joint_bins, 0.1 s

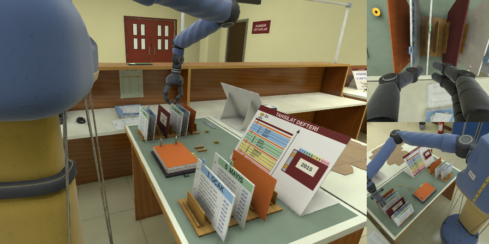R joints 81 58 -100 86 -71 4 13, 760 -489 977, -5 13 -99, -26 95 14, 19, tips 0 -21 177, 15 20 178, -15 20 178. Torso joints 922. Base. Camera -664 -379 1333, 94 -12 -33, -12 -99 3

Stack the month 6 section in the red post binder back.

128 128 128 128 128 128 128 32 128 128 128 128 128 128 128 128 128 128 128 128 128
